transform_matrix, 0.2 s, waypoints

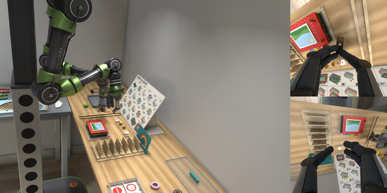R 301 -174 1036, 1 25 -97, -15 96 24, 25, tips 0 -22 146, 12 20 147, -12 20 147. L 326 90 897, -3 -17 -98, 42 89 -17, 2, tips 0 10 145, 12 -9 146, -12 -9 146. Base. Camera -90 -1306 1629, 42 82 -39, 91 -40 12
right matrix: -0.988 -0.152 0.013 0.301 -0.144 0.958 0.250 -0.174 -0.051 0.245 -0.968 1.036; gripper: 0.025; thumb: 0.000 -0.022 0.146; index: 0.012 0.020 0.147; middle: -0.012 0.020 0.147
left matrix: -0.905 0.424 -0.033 0.326 0.423 0.890 -0.171 0.090 -0.043 -0.169 -0.985 0.897; gripper: 0.002; thumb: 0.000 0.010 0.145; index: 0.012 -0.009 0.146; middle: -0.012 -0.009 0.146
base: 0.000 0.000 0.000

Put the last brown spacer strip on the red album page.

right index: 0.012 0.021 0.147; middle: -0.012 0.021 0.147
left matrix: -0.973 0.229 -0.022 0.311 0.229 0.952 -0.202 0.078 -0.025 -0.202 -0.979 0.901; gripper: 0.000; thumb: 0.000 0.003 0.141; index: 0.012 -0.004 0.144; middle: -0.012 -0.002 0.143
